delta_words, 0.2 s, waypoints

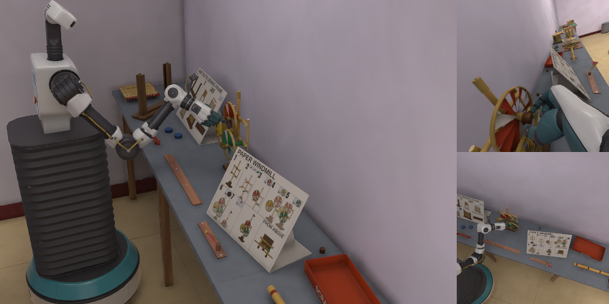R -21 869 1930, 77 56 31, 37 0 -93, 13, tips 15 27 124, 15 67 125, 7 43 70, -10 41 61, -22 39 55. Base. Camera 1917, 0 47 88, 100 -1 0

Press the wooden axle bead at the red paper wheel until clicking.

R left 9 near 4 close 7t501504500i501496500m500500504r500499506l501500505 B500500500
